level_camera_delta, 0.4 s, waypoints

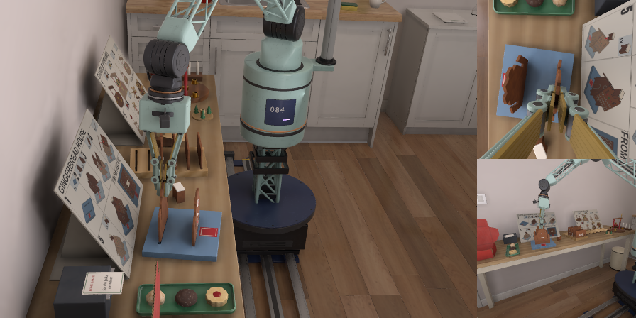R -153 792 1197, -1 98 -17, -100 -1 4, 5. Base. Camera 944, 3 50 86, 100 -6 0

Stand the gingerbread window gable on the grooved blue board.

R500507501499499500495 B500500500
